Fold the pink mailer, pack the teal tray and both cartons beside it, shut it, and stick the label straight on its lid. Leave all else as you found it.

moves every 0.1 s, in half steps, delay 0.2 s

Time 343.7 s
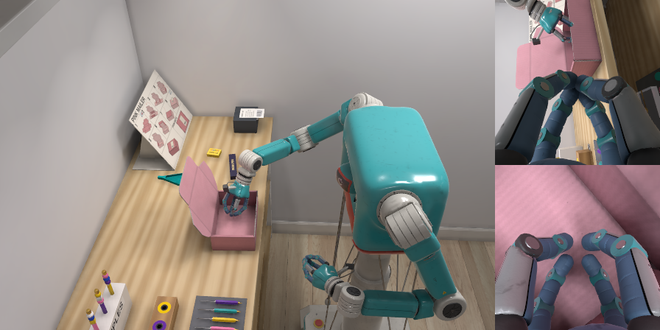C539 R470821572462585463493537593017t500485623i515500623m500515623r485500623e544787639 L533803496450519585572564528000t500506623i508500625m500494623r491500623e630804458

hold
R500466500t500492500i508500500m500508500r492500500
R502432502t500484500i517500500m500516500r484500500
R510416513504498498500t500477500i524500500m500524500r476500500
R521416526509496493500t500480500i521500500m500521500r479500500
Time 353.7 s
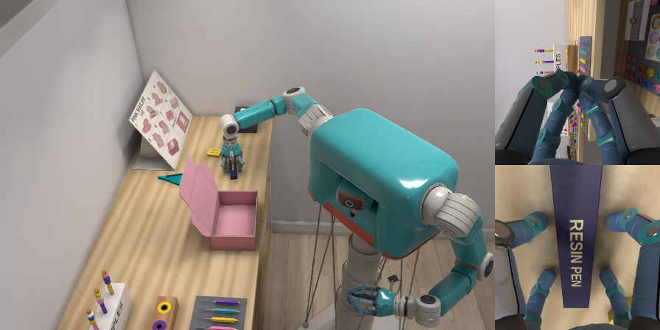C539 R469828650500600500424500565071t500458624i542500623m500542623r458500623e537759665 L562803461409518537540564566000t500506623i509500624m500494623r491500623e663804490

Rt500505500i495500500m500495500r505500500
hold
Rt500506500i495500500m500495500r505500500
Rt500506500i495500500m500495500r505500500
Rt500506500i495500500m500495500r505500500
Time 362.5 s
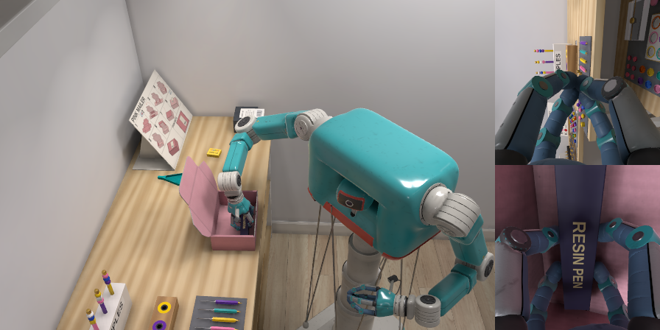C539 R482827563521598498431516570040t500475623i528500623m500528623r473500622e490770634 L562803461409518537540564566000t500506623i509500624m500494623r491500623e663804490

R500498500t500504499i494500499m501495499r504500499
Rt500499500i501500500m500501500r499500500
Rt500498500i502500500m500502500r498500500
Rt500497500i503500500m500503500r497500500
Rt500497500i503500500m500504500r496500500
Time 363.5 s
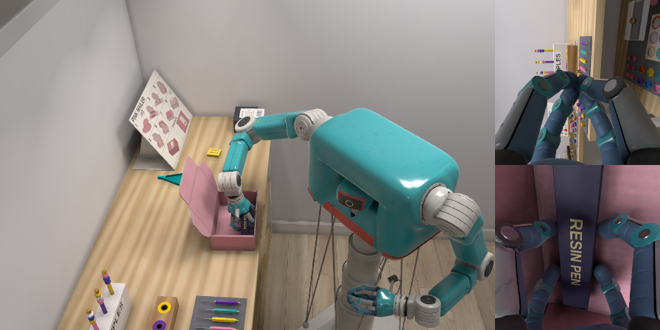C539 R482826563521598498431516570056t500465624i535500623m500534622r465500623e490770634 L562803461409518537540564566000t500506623i509500624m500494623r491500623e663804490

hold
Ri503500501
R500488502
R500472502i501500501
R500458500i496500500m500497500
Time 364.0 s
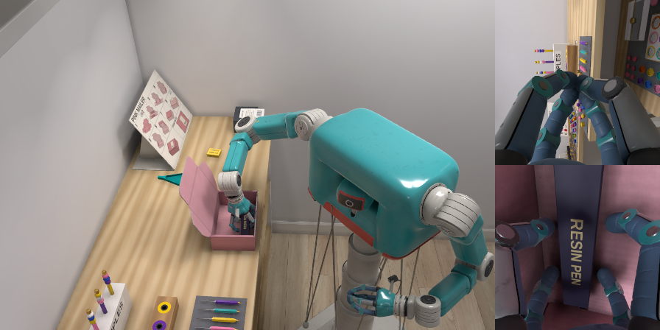C539 R482826563520598498431516570061t500465623i541500623m500538622r464500623e490770634 L562803461409518537540564566000t500506623i509500624m500494623r491500623e663804490

R500450498i494500500m500494500
R500436500
R500424500
R500426500i498500500
R500438500
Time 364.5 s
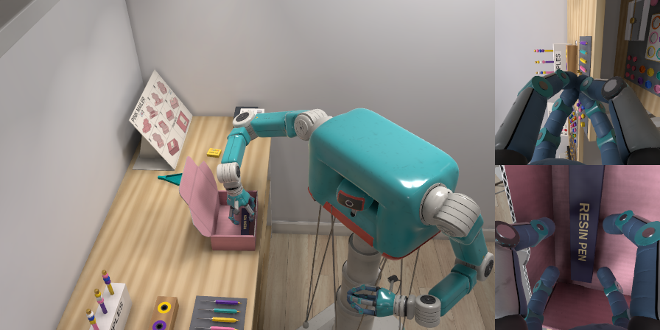C539 R482815563520598498431516570060t500465623i538500623m500538623r464500623e487764635 L562803461409518537540564566000t500506623i509500624m500494623r491500623e663804490

R500460500
hold
R500496500
hold
Rt500498500i501500500m500501500r498500500
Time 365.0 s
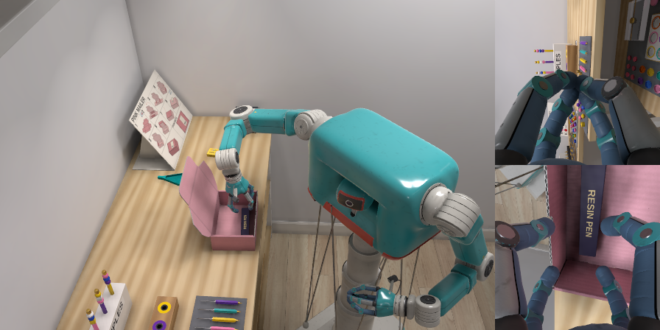C539 R482801563521598498431516570058t500465623i536500623m500536623r464500623e484758635 L562803461409518537540564566000t500506623i509500624m500494623r491500623e663804490

R494476503500504500500t500489500i510500500m500510500r490500500e495476505
R487446508502510500500t500481500i518500500m500518500r482500500e487444508 Lt500495498
R481422510502516502500i517500500r484500500e489436511
R477410511502518502500r489500500e491422511
R477406513502518500500e495418511
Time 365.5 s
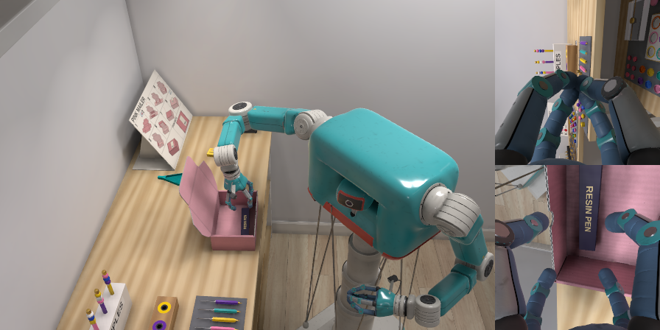C539 R480796564521598498433515573076t500455623i544500624m500544624r456500623e483752635 L562803461409518537540564566000t500505623i509500624m500494623r491500623e663804490

R475402513502520502500e499424506
R475402513502520502500e505424505
R475404513502518502500m500501500e504434502
R472412517502518502500e508442503
R464422522502520500500e511450505
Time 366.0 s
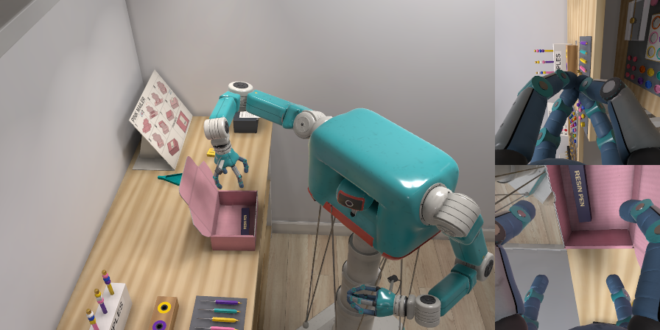C539 R473770567518598497447513584095t500446623i555500624m500554623r446500623e482731638 L562803461409518537540564566000t500505623i509500624m500494623r491500623e663804490

R465444524502524500500
R465464524502528504500
R463480529504532504500
R459486531504534504500 Lt500496497
R456494533504534504500
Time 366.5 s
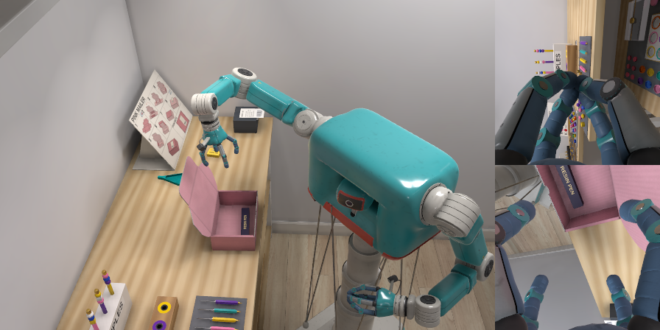C539 R464753573516599495467510594096t500446623i555500623m500554623r445500623e485719639 L562803461409518537540563566000t500505623i509500624m500494623r491500623e663804490

R456498535504534504500
R456498537504536504500 Lt500496498
R456498539504536504500
R453498544504534504500
R452498550504532504500
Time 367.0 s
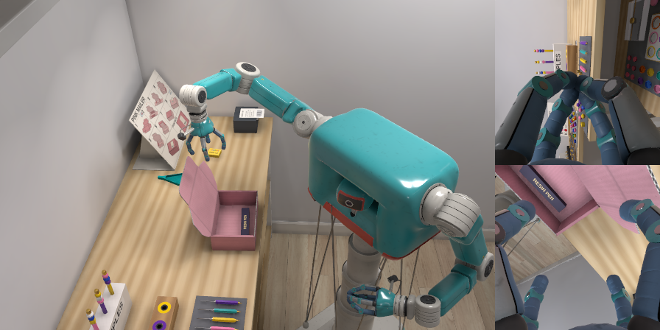C539 R452751582512599494499506600096t500446623i555500623m500554623r445500623e488716641 L562803461409518537540564566000t500505623i509500624m500494623r491500623e663804490

R452498554504534502500
R452498554504534504500
R454500554504534504500
R456504554504534504500
R459512549504534504500
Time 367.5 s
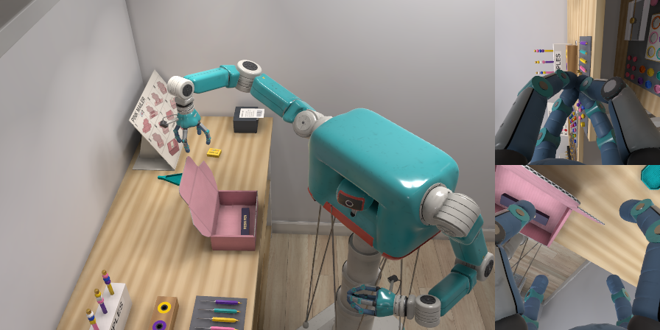C539 R438751596508600495532503595096t500446623i555500623m500554623r445500623e490715642 L562803461409518537540564566000t500505623i509500624m500494623r491500623e663804490

R463520547504534504500
R465536546504528504500
R463552549502520502500
R467568546502516502500
R475582541502516502500
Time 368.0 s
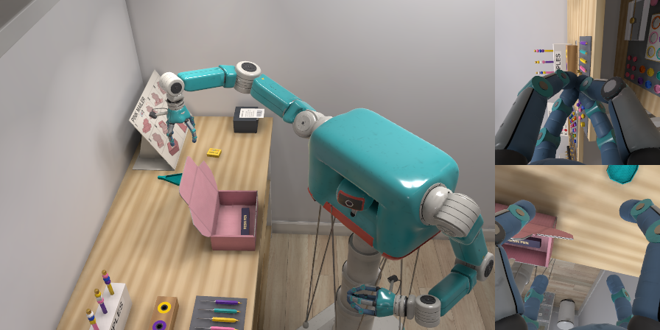C539 R427757610504600497560500580096t500446623i555500623m500554623r445500623e489717643 L562803461409518537540564566000t500505623i509500624m500494623r491500623e663804490

R478588537502516502500
R480588535502516502500
R480588535502516502500
R480588535502516502500
R480588537502516502500
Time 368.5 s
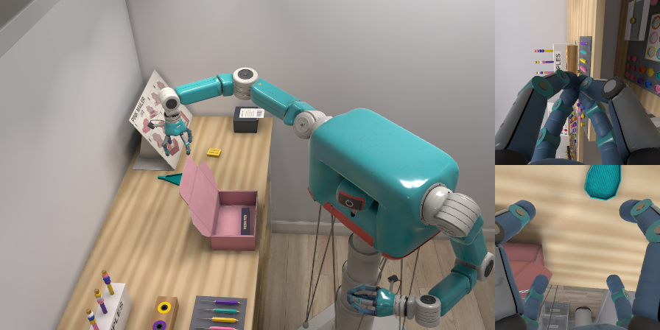C539 R419780621503600498571499570096t500446623i555500623m500554623r445500623e488724643 L562803461409518537540564566000t500505623i509500624m500494623r491500623e663804490

R480588535502516502500
R483576530502514502500
R487562526502510502500
R492534515500506502500
R496512504500502502500
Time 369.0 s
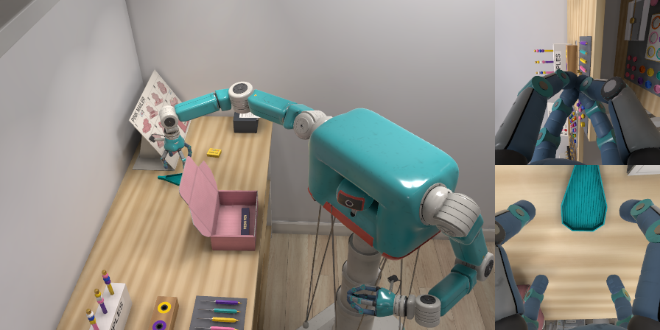C539 R414804631502600500581499558096t500446623i555500623m500554623r445500623e484738640 L562803461409519537540564566000t500505623i509500624m500494623r491500623e663804490

hold
hold
R506526501
R510554501500498500500
R508560501
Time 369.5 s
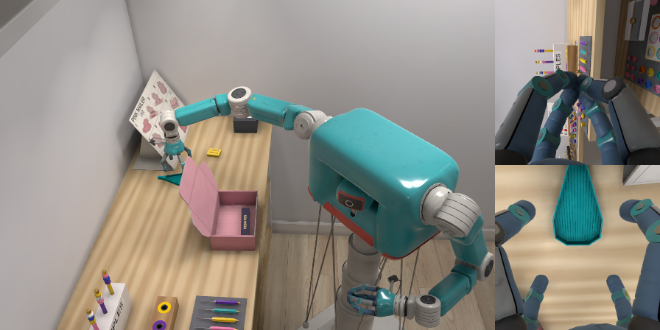C539 R413809633500600500583500556096t500446623i555500623m500554623r445500623e483741639 L562803461409518537540564566000t500505623i509500624m500494623r491500623e663804490

R504552502500498500500
R502546502
R502540500
R500522500
hold
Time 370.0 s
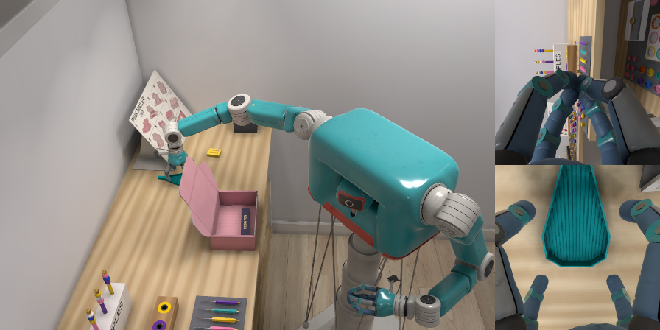C539 R414824633501600500582499558096t500446623i555500623m500554623r445500623e483749637 L562803461409518537540564566000t500505623i509500624m500494623r491500623e663804490

hold
hold
R502500500
R502504500
R500506500
R500508500
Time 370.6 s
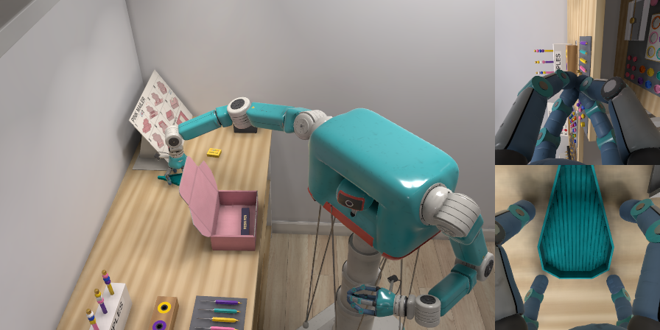C539 R414827633501600500582499558096t500446623i555500623m500554623r445500623e483751636 L562803461409519537540564566000t500505623i509500624m500494623r491500623e663804490

R500508500
R500498500
hold
hold
hold
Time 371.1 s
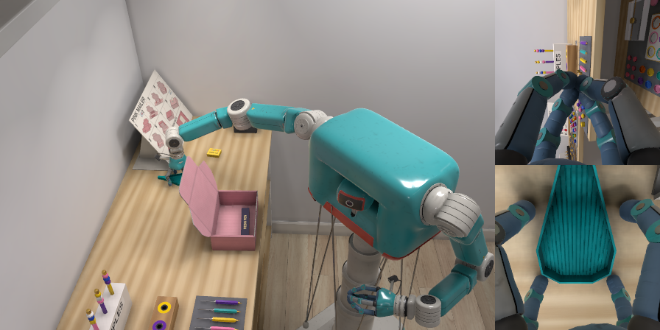C539 R414829633500600500582500558096t500446623i555500623m500554623r445500623e483752635 L562803461409518537540564566000t500505623i509500624m500494623r491500623e663804490

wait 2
R500496500
R500494502
hold
R502496500
hold
R500498500
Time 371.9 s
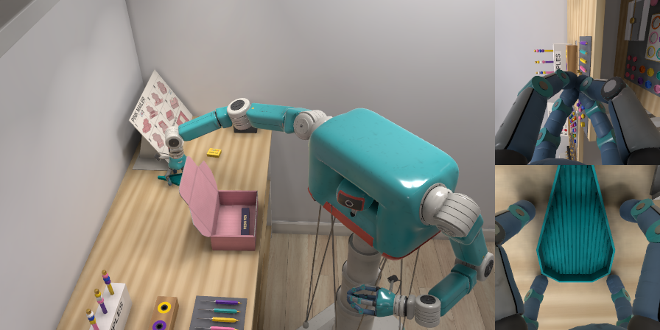C539 R414828633501600500582499558096t500446623i555500623m500554623r445500623e483752636 L562803461409518537540564566000t500505623i509500624m500494623r491500623e663804490

Rt500505500i497500500m500497500r504500500 Lm500506497
Ri496500500m500496500r505500500
Ri496500500m500496500
Rt500502500i496500500m500496500r505500500
Ri496500500m500495500r505500500
Rt500502500i496500500r505500500
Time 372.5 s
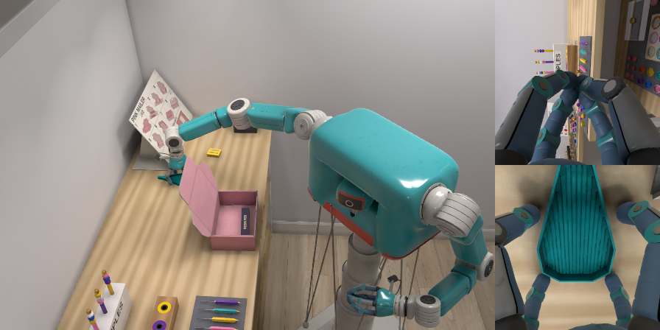C539 R414828633501600500582499558086t500450623i550500623m500550623r451500623e483751636 L562803461409518537540564566000t500505623i509500624m500494623r491500623e663804490

Rt500502500i495500500m500495500r505500500
Rt500503500i495500500m500495500r505500500
Rt500503500i495500500m500495500r505500500
Rt500505500i495500500m500495500r505500500
Rt500505500i500500499m500499500r499500500
Rt500501500i497500500m500497500r503500500
Rt500505500i491500499m500491499r509500499
Rt500508499i485500498m500485497r515500497
